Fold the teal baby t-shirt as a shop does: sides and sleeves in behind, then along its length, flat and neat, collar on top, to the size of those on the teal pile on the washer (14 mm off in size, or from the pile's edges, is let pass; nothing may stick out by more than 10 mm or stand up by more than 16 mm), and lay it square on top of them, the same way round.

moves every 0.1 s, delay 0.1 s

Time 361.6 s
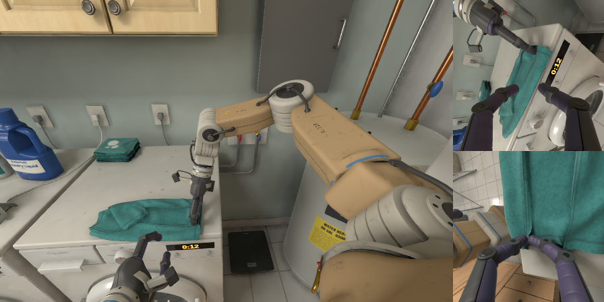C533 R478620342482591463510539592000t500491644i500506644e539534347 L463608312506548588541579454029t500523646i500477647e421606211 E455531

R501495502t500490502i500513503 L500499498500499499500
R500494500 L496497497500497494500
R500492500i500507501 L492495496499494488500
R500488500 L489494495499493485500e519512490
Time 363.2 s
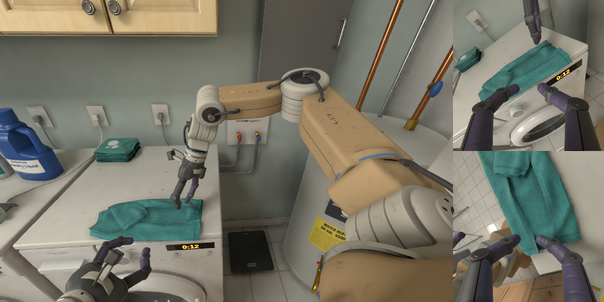C533 R469606346470594481543531585023t500480646i500520647e543527346 L449604310509547588587540470028t500522646i500478647e436613206 E455531

R485493502504515500500 L487499499499493486500
R484494502504516500500 L486499499499493485500e501498506
R484494502504516501500 L485498499499493485500e493497505
R483494503504516501500 L485498500499492485500e494497505
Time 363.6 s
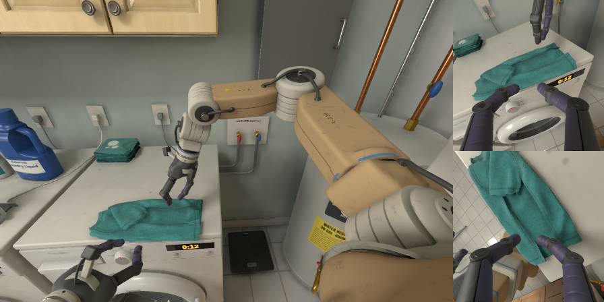C533 R463604348467594492561527575024t500480646i500520647e539526346 L444604310510546588596520479028t500522646i500478647e438613208 E455531

R482494503504516501500 L485499501499492485500e497497505
R482494503504517500500 L485499501499493485500i500501500e494497505
R482495503504516500500 L485498501499493485500e494497505
R482496503504516500500 L484499501499493485500e495497504
